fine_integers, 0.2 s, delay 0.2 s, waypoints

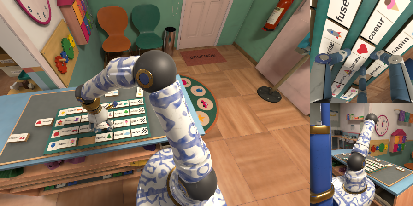R 390 337 42, 0 2 -100, -100 0 0, 46, tips 0 -36 147, 22 18 144, -22 17 144. Base. Camera 14 138 663, 61 -11 -79, -18 -98 0
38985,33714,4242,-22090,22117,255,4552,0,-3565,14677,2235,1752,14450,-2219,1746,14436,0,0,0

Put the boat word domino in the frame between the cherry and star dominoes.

38985,33714,3642,-22083,22135,242,3085,0,-2406,14335,1786,975,14250,-1886,999,14212,12,21,3
